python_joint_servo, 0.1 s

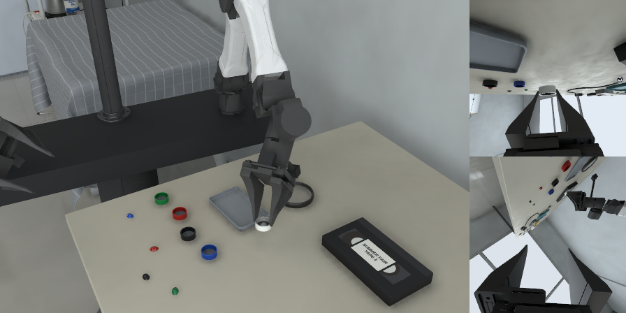R joints -8 -30 168 -33 43 32, 333 -199 165, 76 63 -18, -37 64 67, 75. L joints 6 25 112 2 61 -30, 518 191 59, 52 -54 -66, 72 69 1, 31. Camera 1247 -135 727, -79 29 -55, 37 93 -4
right.servo_j([-0.146, -0.516, 2.925, -0.569, 0.753, 0.553])
right.gripper.move(0.075)
left.servo_j([0.099, 0.436, 1.958, 0.030, 1.064, -0.519])
left.gripper.move(0.031)

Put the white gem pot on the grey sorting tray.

left.servo_j([0.145, 0.287, 2.182, -0.095, 1.152, -0.410])
left.gripper.move(0.029)
